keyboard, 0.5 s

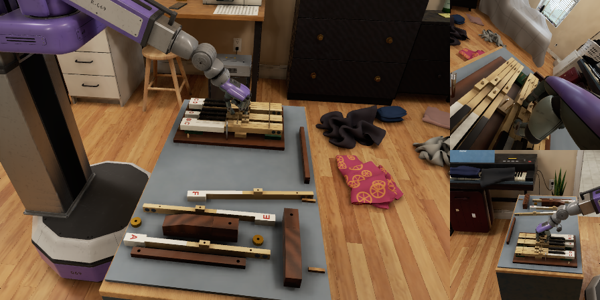R 51 591 984, 1 100 2, 99 -1 -12, 12, tips 15 25 121, 15 71 123, 7 32 70, -8 28 64, -17 31 57. Base. Camera 663, 0 61 79, 100 0 0

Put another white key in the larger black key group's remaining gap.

> r44 x1 index 0 -1 0 middle 0 2 6 ring 0 1 7 little 0 0 5
